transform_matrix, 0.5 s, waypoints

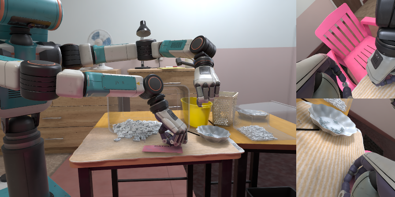R 608 286 -3, -16 -5 -99, 92 34 -17, 0, tips 18 41 103, 20 53 102, 7 33 73, -8 29 66, -17 31 59. L 678 345 137, 0 0 -100, -57 82 0, 0, tips 18 -34 104, 18 -61 105, 7 -34 82, -8 -30 74, -18 -31 66. Camera 1015 -254 285, -68 71 -17, 73 69 -2
right matrix: -0.345 0.925 -0.161 0.608 0.939 0.341 -0.053 0.286 0.006 -0.170 -0.985 -0.003; gripper: 0.000; thumb: 0.018 0.041 0.103; index: 0.020 0.053 0.102; middle: 0.007 0.033 0.073; ring: -0.008 0.029 0.066; little: -0.017 0.031 0.059
left matrix: -0.818 -0.575 -0.004 0.678 -0.575 0.818 0.003 0.345 0.002 0.004 -1.000 0.137; gripper: 0.000; thumb: 0.018 -0.034 0.104; index: 0.018 -0.061 0.105; middle: 0.007 -0.034 0.082; ring: -0.008 -0.030 0.074; little: -0.018 -0.031 0.066

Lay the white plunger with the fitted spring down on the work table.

right matrix: -0.345 0.925 -0.161 0.608 0.939 0.340 -0.053 0.285 0.005 -0.170 -0.985 -0.006; thumb: 0.019 0.045 0.101; index: 0.021 0.050 0.100; ring: -0.009 0.030 0.065; little: -0.016 0.031 0.060
left thumb: 0.018 -0.036 0.103; index: 0.018 -0.059 0.104; ring: -0.008 -0.030 0.073; little: -0.017 -0.032 0.066
